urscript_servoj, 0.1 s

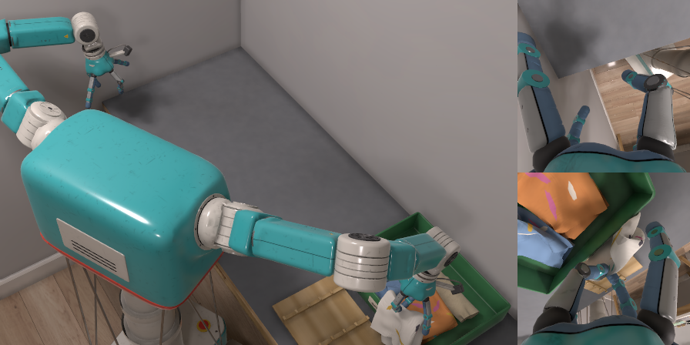R joints 43 125 -80 103 -60 65 7, 192 -636 137, -17 10 -98, -88 44 20, 0, tips 0 1 120, 75 0 122, 0 14 120, -76 0 122. L joints 61 96 -59 120 -78 74 -48, 386 388 182, 8 -13 -99, 4 -99 13, 69, tips 0 41 123, 97 0 108, 0 -42 123, -96 0 109. Torso joints 401. Base. Camera -641 -709 1484, 57 32 -76, 51 -86 2
servoj([0.7433, 2.1766, -1.3920, 1.7970, -1.0387, 1.1384, 0.1254]) # right
rq_move(255) # right
set_thumb([0.000, 0.001, 0.120]) # right
set_index([0.075, 0.000, 0.122]) # right
set_middle([0.000, 0.014, 0.120]) # right
set_ring([-0.076, 0.000, 0.122]) # right
servoj([1.0731, 1.6775, -1.0295, 2.0941, -1.3694, 1.2979, -0.8429]) # left
rq_move(114) # left
set_thumb([0.000, 0.041, 0.123]) # left
set_index([0.097, 0.000, 0.108]) # left
set_middle([0.000, -0.042, 0.123]) # left
set_ring([-0.096, 0.000, 0.109]) # left
set_torso([0.401])
set_base([0.000, 0.000, 0.0000])

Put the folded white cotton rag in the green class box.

servoj([0.7399, 2.1188, -1.3705, 1.7358, -1.0498, 1.1775, 0.1342]) # right
set_thumb([0.000, 0.012, 0.113]) # right
set_middle([0.000, -0.002, 0.111]) # right
set_thumb([0.000, 0.042, 0.123]) # left
set_ring([-0.097, 0.000, 0.108]) # left
set_base([0.000, 0.000, 0.0004])
